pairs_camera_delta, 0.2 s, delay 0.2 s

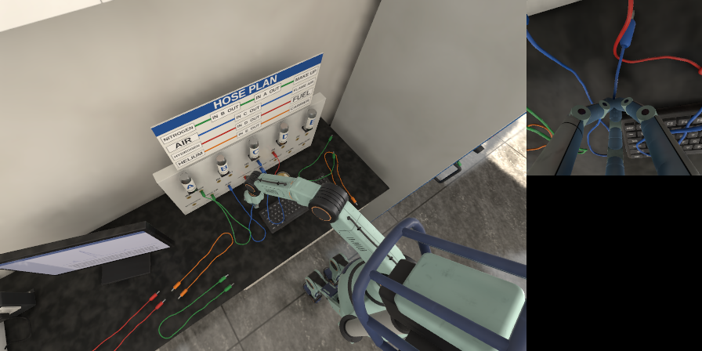R -51 141 1241, -7 45 89, 99 17 -1, 0, tips 0 -8 148, 6 3 148, -3 4 147. Base. Camera 1216, 1 -46 -89

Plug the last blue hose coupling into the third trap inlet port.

position x=-1 y=+3 z=-7 rotation rx=-0.2 ry=+0.1 rz=-0.1 grip=+12 thumb thumb_x=+0 thumb_y=+18 thumb_z=-10 index index_x=-20 index_y=-11 index_z=-13 middle middle_x=+17 middle_y=-12 middle_z=-12 | base forward=+0 left=+0 turn_left=+0.0
